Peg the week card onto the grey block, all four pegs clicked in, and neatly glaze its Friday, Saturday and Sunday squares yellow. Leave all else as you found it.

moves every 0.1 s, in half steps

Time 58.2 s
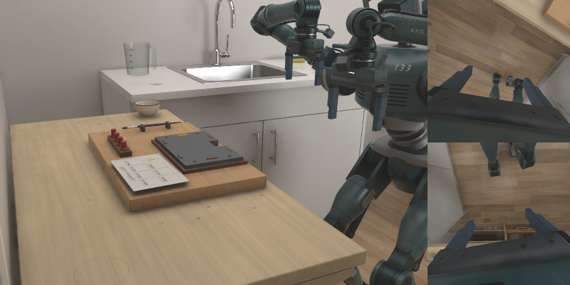C518 R566566596500600500559500420110e543525666 L578571496500600500440500580110e652528499

hold
R500496500 L500496500
R500482500e500484500 L500484500e500482500
R500466500e500466500 L500466500e500466500
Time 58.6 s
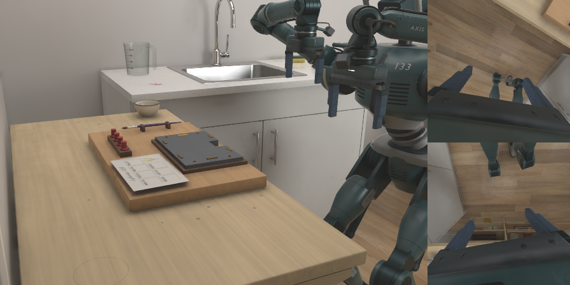C518 R566563596500600500559500420110e543524666 L578569496500600500440500580110e652527499

R500452500e500454500 L500450500e500454500
R500446500e503452499 L500444500e499452502
R500450500e501454498 L500450500e499454502
R500456500e500456500 L500456500e500456500
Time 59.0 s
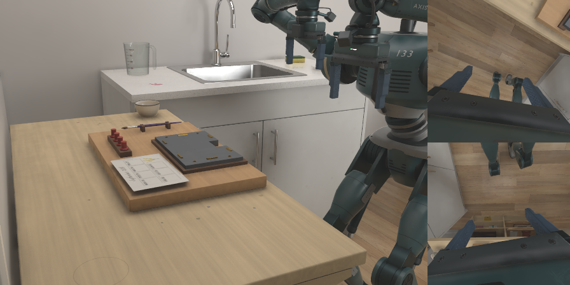C518 R566553596500600500560500420110e543514665 L578558496500600500440500580110e652517499

R500458500e500456500 L500458500e500456500
R500458500e500458500 L500458500e500458500
R500460500e500460500 L500460500e500460500
R500468500e499462502 L500470500e501462498
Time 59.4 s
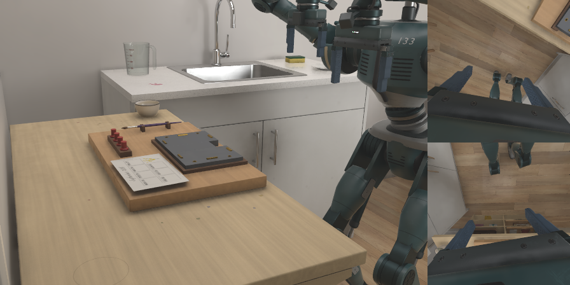C518 R566544596500600500559500420110e543505665 L578549496500600500440500580110e652509499

R500484500e497474501 L500484500e502474497
R500496500
hold
hold
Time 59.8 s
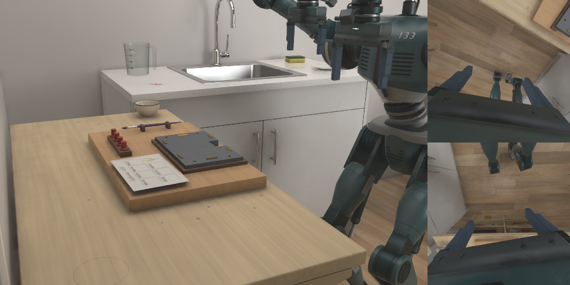C518 R566543596500600500559500420110e543502666 L578548496500600500440500580110e652505498

hold
hold
B505499499
B515498496
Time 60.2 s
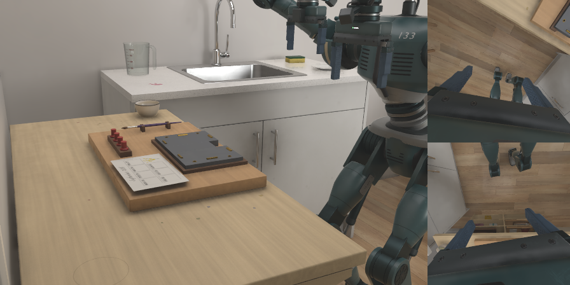C518 R565543596500600500559500419110e542502665 L577548496500600500440500580110e652505498

B527497491
B540496487
B550494485
B558493483
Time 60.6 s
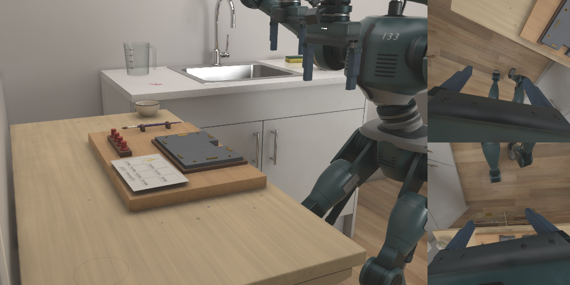C518 R552543591500600500557500418110e531502661 L560548491500600500443500582110e635505491

B563492481
B566492480
B566492479
B564492480
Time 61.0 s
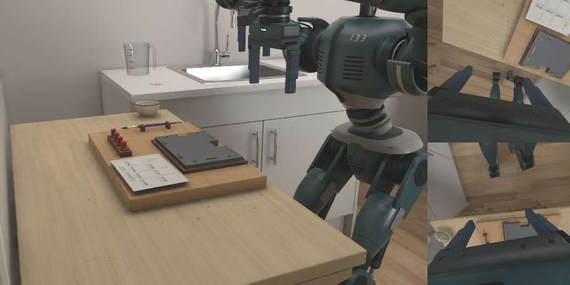C518 R527543583500600500552500415110e510502655 L529548483500600500448500585110e604505479

B560492482
B553493484
B543495486
B531497490
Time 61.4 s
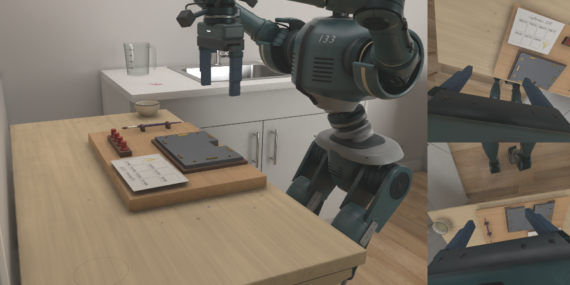C518 R503543578500600500547500412110e492502651 L501548477500600500452500588110e577505470

B520498494
hold
hold
hold
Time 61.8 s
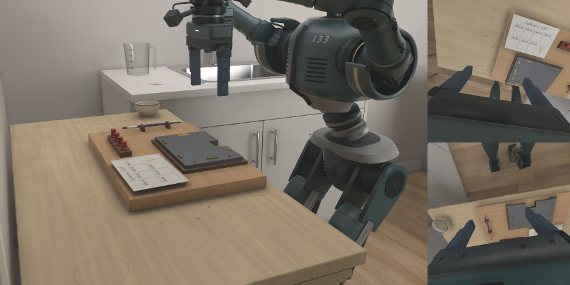C518 R500543577500600500547500412110e488502650 L497548477500600500453500588110e571505468

hold
hold
hold
hold
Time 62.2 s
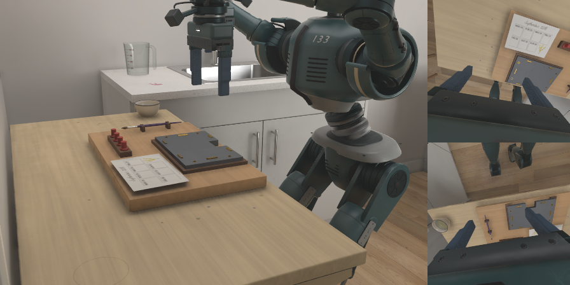C518 R501543577500600500547500412110e488502650 L497548477500600500453500588110e571505468

R494514469485518504460 L479516504500500504460
R488528440472534509460 L456534506503500508460
R482534426465542509460 L446542509503500508460
R483532425465542510460 L447542507502500510460
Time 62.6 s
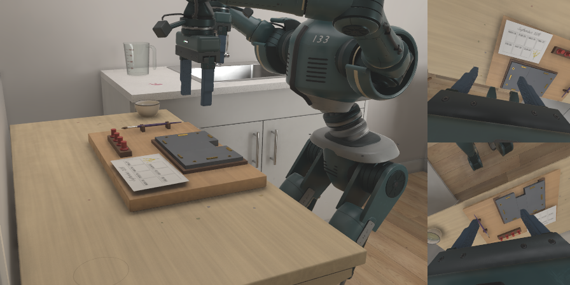C518 R498548566492598482526485405086e487503649 L489555478495600502453496588082e567508469

R484530427465542510460e498494484 L447540507501500512460
R484530427463542510460e501490478 L447540507504500511460
R481530426463544510465 L446540509504500511460
R480532427464544512500 L446540509502500510460
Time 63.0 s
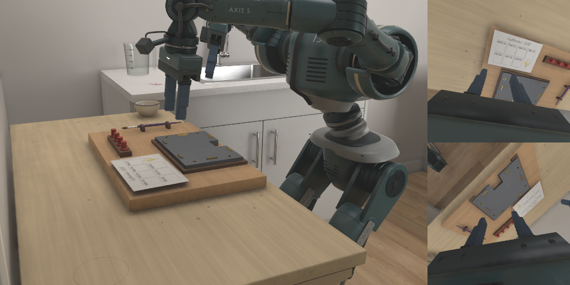C518 R495554552478591465501465406055e487501644 L479562480489599504453491588050e560513471

R482530428464544512500 L448540508502500510460
R481528430465542510500 L449538506502500510460
R481530430463542510500 L451538507502498510500
R481530430463542510500 L450536508502500510500
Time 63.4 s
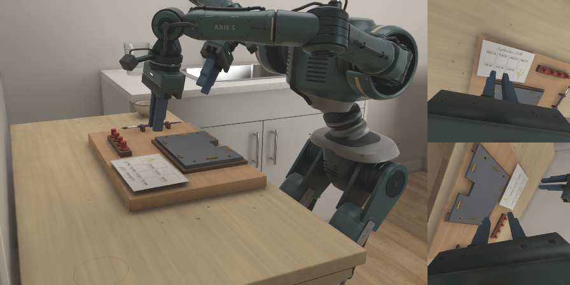C518 R490560538459578454478442421038e486499631 L468570481482598505454487588014e553519474

R482530428465542510500 L451536507500500509500e470522524
R480530427465542510500 L454536506501500507500e468522527
R483530431467538509500 L456534506502500505500
R482530433470534508500 L457534507502500505500
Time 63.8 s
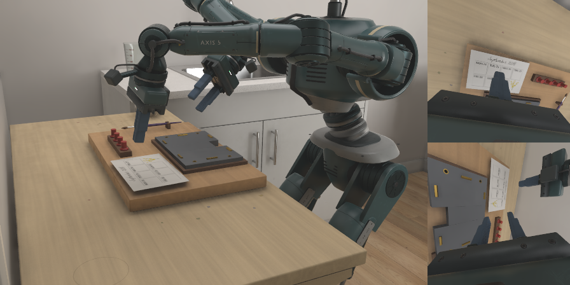C518 R486567522437561451463422450038e486503611 L458578483477597507455483587000e546525480

R481532430472534509500 L457534507501500507500
R480534427474534508500e523544399 L458532505
R481538424474532508500e529550401 L472520503
R482534428474528508500
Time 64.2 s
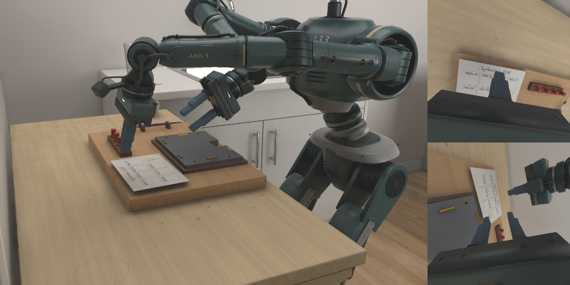C518 R482575506423548457459412475038e490512590 L451584484475596507455482587000e540531488

R490522454484518506500
R497508483
hold
hold
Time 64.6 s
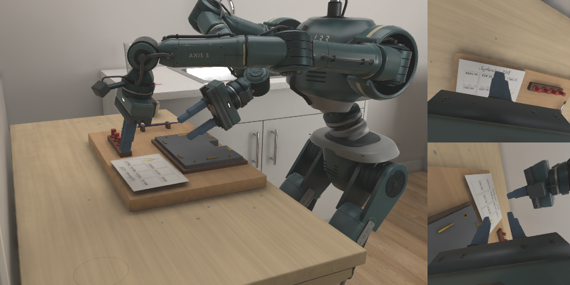C518 R481576502420544460460410482038e493518583 L451584484475596507455482587000e540531488

hold
hold
hold
L503500499
hold
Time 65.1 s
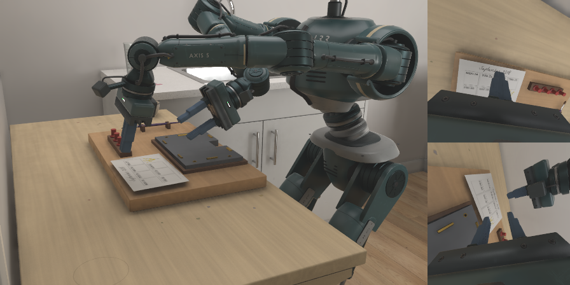C518 R481576502420544459460410481038e493517583 L451584484475596507455482587000e540531487

hold
L499500502
hold
L498510499
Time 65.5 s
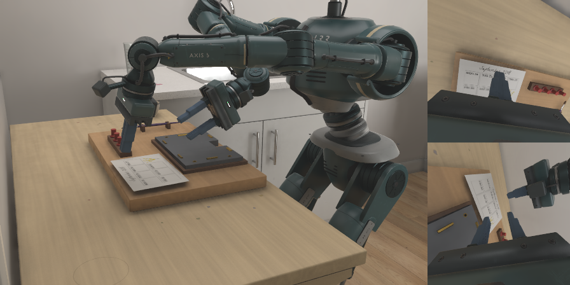C518 R481576502420544459460410481038e493517583 L451584484474596507455482587000e540531487

L494530493
L491546490
L490550487
L494544489
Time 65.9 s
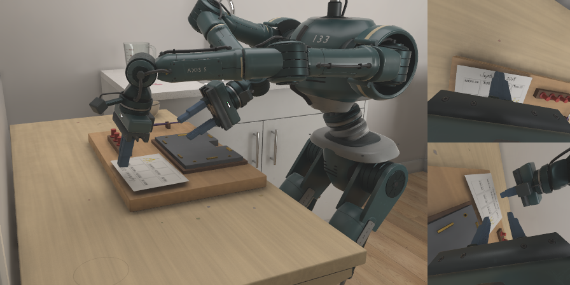C518 R481576502420544459460410481038e493517583 L449591482475596507455481587000e538536489

L495536491
L496524494
L498516499
L500510500
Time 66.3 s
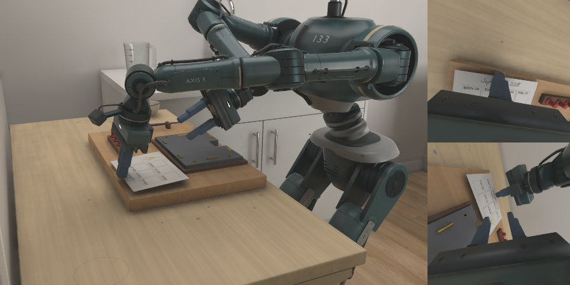C518 R481576502420544459460410481038e493517583 L449597481475596507455481587000e536540491

L501508498
L501508498
L500504500
hold
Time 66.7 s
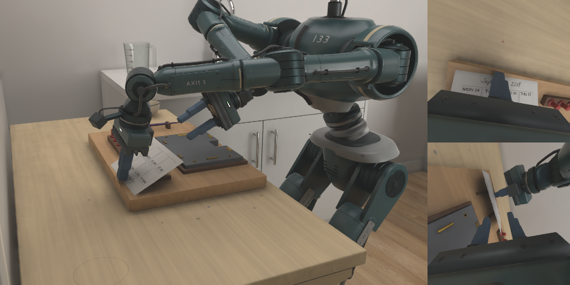C518 R481576502420544459460410481038e493517583 L449599481474596507455481587000e537541491

hold
hold
R485520489500500500497
R470538480
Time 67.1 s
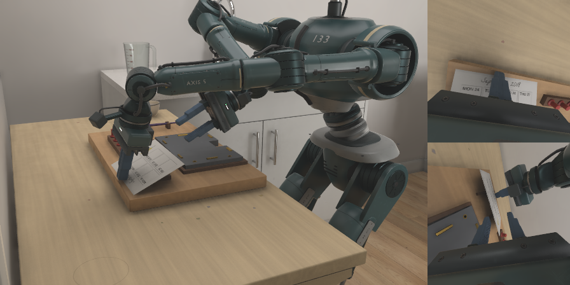C518 R479579501420544460460410481035e493518583 L449598481474596507455481587000e537541491

R463546475502498501500
R462538477
R465530480
R468522483
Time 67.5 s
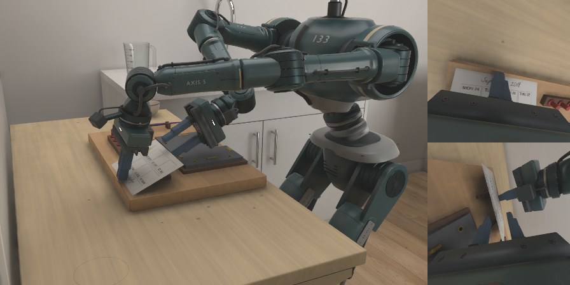C518 R471586496420544459460410480035e492525580 L449598481474596507455482587000e537541491

R481512489
hold
hold
R500498500500500500495
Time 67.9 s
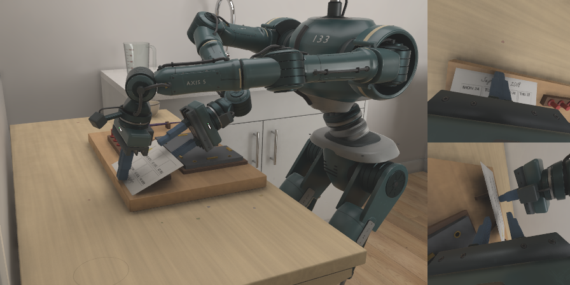C518 R469587495420544459460410480035e492527580 L449598481474596507455481587000e537541491

hold
R498498499
R498498499500500500495
hold
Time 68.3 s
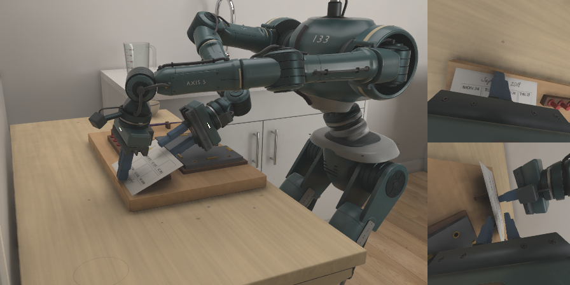C518 R469587495420544459460410480025e492527580 L449598481474596507455481587000e537541491

R500500500500500500497
hold
R500500500500500500495
hold
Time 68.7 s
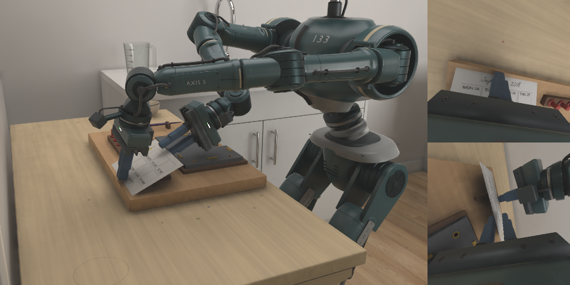C518 R469587495420544459460410480017e492527580 L449598481474596507455481587000e537541491

R500500500500500500495
hold
R500500500500500500497
hold
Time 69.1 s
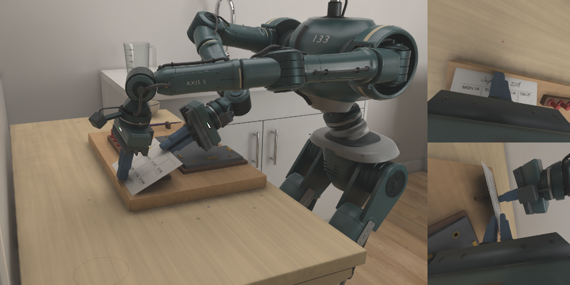C518 R469587495420544459460410480007e492527580 L449598481474596507455481587000e537541491

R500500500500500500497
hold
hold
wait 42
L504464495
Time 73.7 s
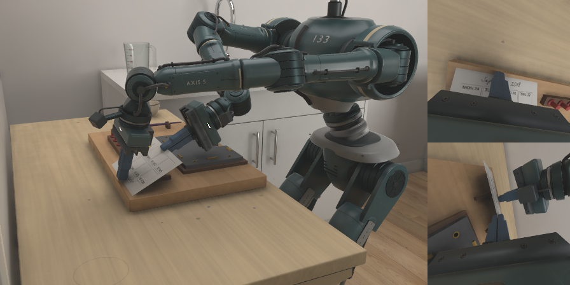C518 R469587495420544459460410480000e492527580 L449598481474596507455481587000e537541491

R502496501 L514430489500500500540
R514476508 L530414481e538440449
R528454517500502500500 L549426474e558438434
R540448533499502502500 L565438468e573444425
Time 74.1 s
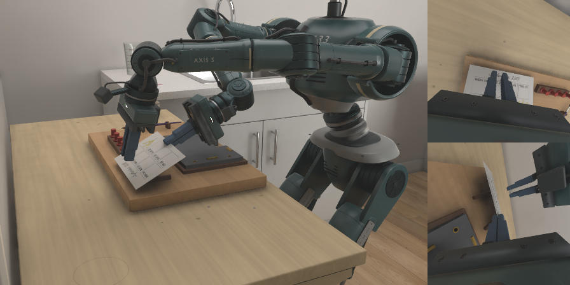C518 R472582497420544459460410480001e492523581 L455584477474596507455482587015e544530482

R544458548498502504500 L575450465502500501500e579454426
R547480567498502505497 L581460466504500500500
R547498580497502507500 L586464470505502498500
R548508589496500509500 L589470478510504498500
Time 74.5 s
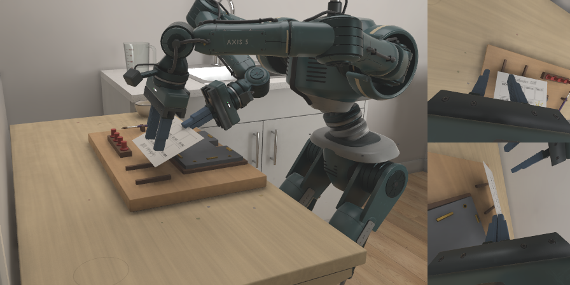C518 R482577510418541459463409482000e491517586 L471574470474596509455480587040e561522467

R548508589495500511500e500486509 L589476487514506498500
R546512584496500509500 L590486494521506498500
R545518575498502505500e514490489 L590488501523508497500e583506462
R541528564498502504500e521492477 L591492501526508496500e580510468
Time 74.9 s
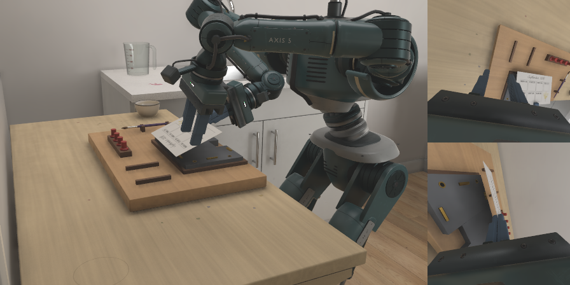C518 R492579527416534458469406485000e492514587 L490570468476594522459469586040e579523457

R534530550e519504471 L592492504526508496500e578516473
R520522529 L592494504526508496500e579522476
L585494505525508498500e572520482
L554496502516506498500
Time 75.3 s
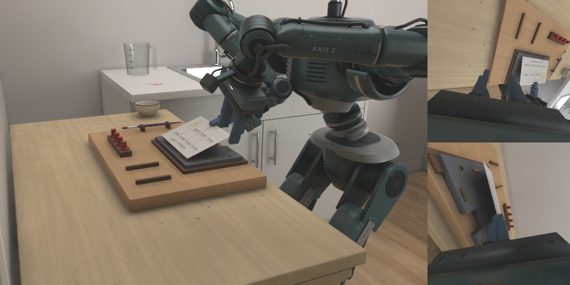C518 R497584534416533458470406486000e494515583 L509569469479589540462455581040e596526452

L520498500
hold
hold
hold
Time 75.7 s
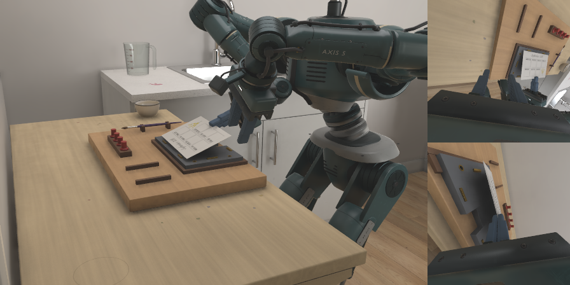C518 R496584534416533458470406486000e494515583 L512569469480588543463453580040e598527452

hold
R500504500
R500508500
R499510502
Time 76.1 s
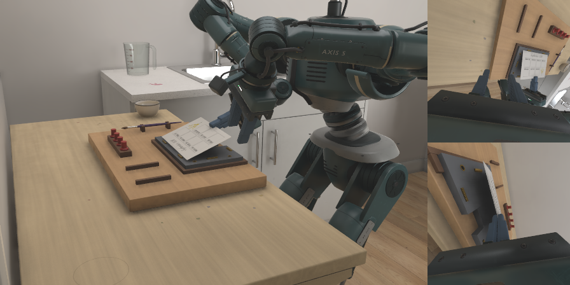C518 R496585534416533458470406486000e494515583 L512569469480588543463453580040e597527452

R499510502500500500512
R502508501
R502508501500498500521
R502508501
